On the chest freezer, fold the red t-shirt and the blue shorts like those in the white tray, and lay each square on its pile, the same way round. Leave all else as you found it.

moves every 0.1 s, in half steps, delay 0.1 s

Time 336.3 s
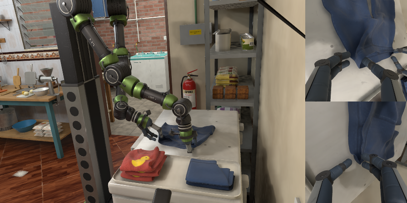C518 R537641508527581551521443579021t500482645i512520646m488520647e455549528 L495636533555583513572461443028t500523645i512478646m488478646e449550609

R482488468487492501500t500494501 L489460501468498510500
R481478470492492500500 L488460505468498512500
R484470475492492498500t500496501 L489460509468496512500
R486462482490490497500t500501500 L490466522473496513500
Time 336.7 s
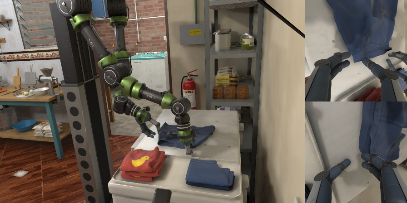C518 R534639502524585546518449584026t500477645i512520646m488520647e452550528 L493631532550587500575457450028t500523645i512478646m488478646e448555621

R490460491489486495500 L492470537478494512500
R489454501486480492500 L495476557484494514500
R489450509484476491500 L497480572486494515500
R486444515482472489500t500501500 L501482585486494515500
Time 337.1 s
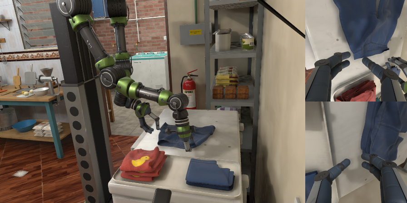C518 R532633500523587543510454588026t500477646i512520646m488520647e447552530 L491626537543589490580456458028t500523645i512478646m488478646e448559633

R484440518480470488500 L501482592486494513500
R480440521480470488500 L505482593486494513500
R477442523478470488500 L507482587486494513500
R477448523478470488500 L510480575489496511500
